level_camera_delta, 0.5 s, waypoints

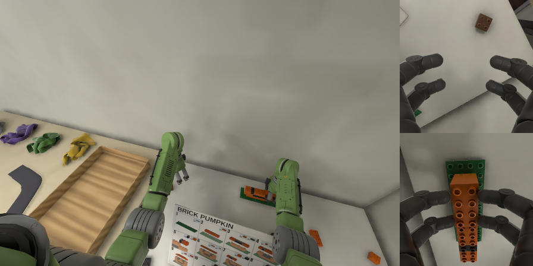R 373 820 383, 1 100 1, -30 1 -95, 29, tips 18 -24 129, 18 20 128, -18 21 128, -18 -23 129. L -112 722 443, 0 100 -1, -54 0 84, 55, tips 18 35 135, 18 -36 135, -18 -35 135, -18 35 135. Base. Camera 1622, 0 69 73, 100 0 0

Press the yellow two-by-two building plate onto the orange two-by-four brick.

R478464494500482500525t500490505i500514506m500514506r500487505 L499499499500500500501t500500500i500500500m500500500r500500500 B500500500
